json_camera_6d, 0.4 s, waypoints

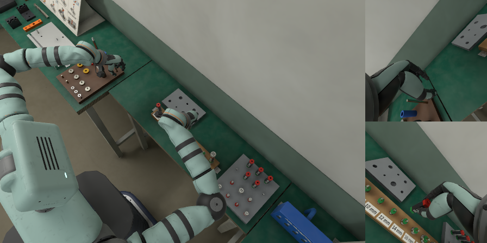R 28 12 1011, 0 45 89, 73 -61 31, 5, tips 13 26 104, 14 51 105, 5 38 53. L -282 -222 1107, 0 46 89, -73 61 -31, 17, tips 13 -19 104, 13 -60 106, 5 -37 62. Base. Camera 1836, 0 -45 -89
{"right": {"position": [0.028, 0.012, 1.011], "rotation": [-0.686, -0.648, 0.330, 0.727, -0.615, 0.306], "gripper": 0.005, "thumb": [0.013, 0.026, 0.104], "index": [0.014, 0.051, 0.105], "middle": [0.005, 0.038, 0.053]}, "left": {"position": [-0.282, -0.222, 1.107], "rotation": [0.684, 0.649, -0.334, -0.730, 0.609, -0.310], "gripper": 0.017, "thumb": [0.013, -0.019, 0.104], "index": [0.013, -0.060, 0.106], "middle": [0.005, -0.037, 0.062]}, "base": [0.000, 0.000, 0.000]}

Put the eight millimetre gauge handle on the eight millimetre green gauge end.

{"right": {"position": [-0.047, -0.041, 1.037], "rotation": [-0.687, -0.649, 0.325, 0.726, -0.617, 0.304], "gripper": 0.000, "thumb": [0.014, 0.036, 0.101], "index": [0.015, 0.041, 0.102], "middle": [0.005, 0.038, 0.053]}, "left": {"position": [-0.282, -0.221, 1.107], "rotation": [0.683, 0.649, -0.335, -0.730, 0.609, -0.310], "gripper": 0.017, "thumb": [0.013, -0.019, 0.104], "index": [0.013, -0.060, 0.106], "middle": [0.005, -0.037, 0.062]}, "base": [0.000, 0.000, 0.000]}
